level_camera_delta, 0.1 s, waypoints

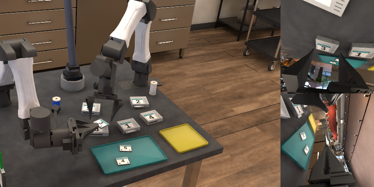R -64 736 1018, 96 -1 28, -2 -100 1, 2. L -54 809 1173, -2 86 -51, 99 10 14, 75. Camera 857, 6 51 86, 99 -11 0

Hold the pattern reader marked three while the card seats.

R500499500500501501498 L496508500500500500500
